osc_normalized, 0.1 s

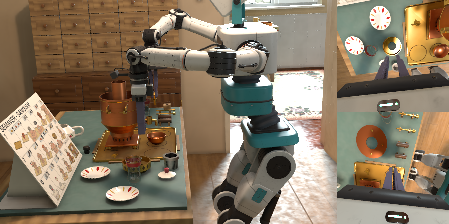R 427 -110 171, -1 0 -100, -100 1 1, 5. L 459 360 166, 0 0 -100, 0 -100 0, 27. Base. Camera 353 1909 675, 1 -96 -28, -100 0 -4

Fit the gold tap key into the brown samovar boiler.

[0.010, 0.151, 0.039, 0.000, 0.000, 0.000, 1.00, 0.000, 0.000, 0.000, 0.000, 0.000, 0.000, 0.58, 0.000, 0.000, 0.000]
